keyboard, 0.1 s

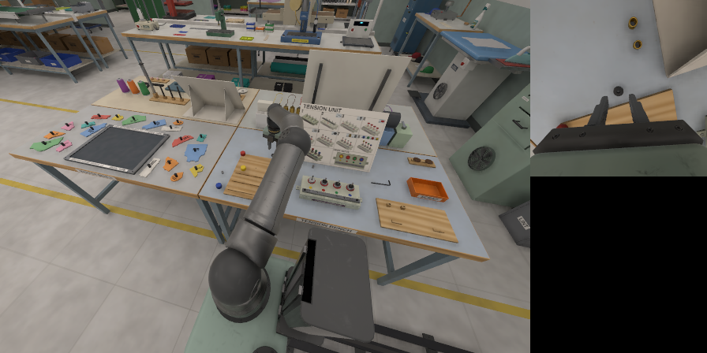R 47 681 776, 0 100 0, 87 0 -49, 37. Base. Camera 736, 0 77 64, 100 0 0

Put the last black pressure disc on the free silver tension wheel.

> f6
